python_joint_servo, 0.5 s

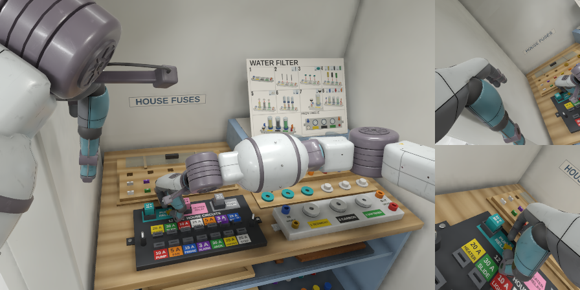R joints 100 15 -91 95 36 -73 74, 754 171 17, 5 1 -100, 97 22 5, 12, tips 24 36 133, 26 81 135, 9 54 93. L joints 79 72 -14 134 68 -95 38, 575 359 410, 25 9 -96, -97 9 -24, 119, tips 22 14 152, 30 -130 154, 6 -130 154. Torso joints 453. Base. Camera 132 362 650, 75 -41 -52, -44 -90 7
right.servo_j([1.753, 0.270, -1.584, 1.651, 0.636, -1.266, 1.292])
right.gripper.move(0.012)
right.move_thumb(0.024, 0.036, 0.133)
right.move_index(0.026, 0.081, 0.135)
right.move_middle(0.009, 0.054, 0.093)
left.servo_j([1.371, 1.251, -0.241, 2.337, 1.184, -1.655, 0.666])
left.gripper.move(0.119)
left.move_thumb(0.022, 0.014, 0.152)
left.move_index(0.030, -0.130, 0.154)
left.move_middle(0.006, -0.130, 0.154)
torso.move(0.453)
base.move(0.000, 0.000, 0.000)

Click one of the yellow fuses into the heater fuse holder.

right.servo_j([1.751, 0.270, -1.584, 1.647, 0.635, -1.263, 1.291])
right.gripper.move(0.005)
right.move_thumb(0.024, 0.040, 0.134)
right.move_index(0.027, 0.074, 0.135)
right.move_middle(0.009, 0.055, 0.092)
left.servo_j([1.372, 1.250, -0.242, 2.335, 1.183, -1.655, 0.665])
